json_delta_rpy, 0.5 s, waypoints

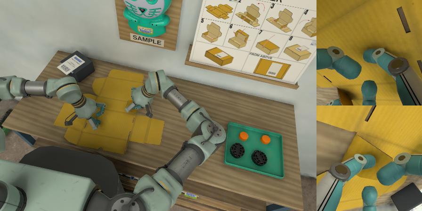R 527 -91 37, -1 45 -89, -1 89 45, 10, tips 0 1 146, 16 10 108, -16 10 108. L 429 46 15, 1 -31 -95, -1 95 -31, 10, tips 0 -1 146, 17 -10 108, -16 -9 109. Base. Camera 13 -274 884, 54 7 -84, 19 -98 4

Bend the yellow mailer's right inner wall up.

{"right": {"position": {"x": -40.0, "y": -121.3, "z": 15.8}, "rotation": {"roll": 0.0, "pitch": 0.1, "yaw": 0.1}, "thumb": {"thumb_x": 0.0, "thumb_y": 0.0, "thumb_z": 0.6}, "index": {"index_x": 0.3, "index_y": 0.3, "index_z": 0.6}, "middle": {"middle_x": -0.5, "middle_y": -0.4, "middle_z": 0.6}}, "left": {"position": {"x": -0.7, "y": 2.8, "z": -6.1}, "rotation": {"roll": 0.5, "pitch": 0.0, "yaw": 0.0}, "grip": 0.16, "thumb": {"thumb_x": 0.0, "thumb_y": 19.6, "thumb_z": 8.5}, "index": {"index_x": -0.3, "index_y": 0.0, "index_z": 0.8}, "middle": {"middle_x": -0.4, "middle_y": -0.1, "middle_z": 0.7}}, "base": {"forward": 0.3, "left": -0.6, "turn_left": 0.0}}
